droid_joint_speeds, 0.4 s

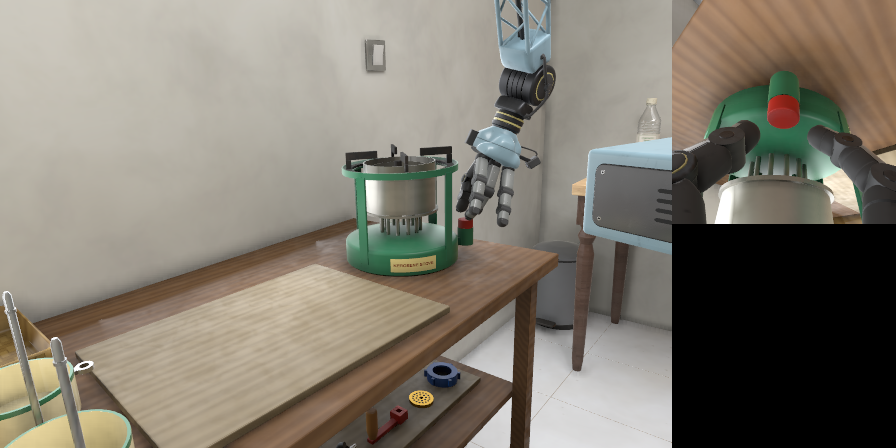R joints -10 45 -33 115 74 50 128, 671 -61 109, 18 38 -91, -91 43 0, 41, tips 0 -33 176, 30 124 158, 0 31 178, -30 124 157. Torso joints 542. Camera -122 626 358, 88 -41 -26, -44 -90 -6

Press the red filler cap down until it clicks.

[0.02, 0.09, 0.02, -0.02, 0.10, -0.01, -0.09, 0.81, 0.000, 0.020, 0.000, 0.000, 0.000, 0.000, 0.000, -0.017, 0.000, 0.000, 0.000, 0.000, -0.001]
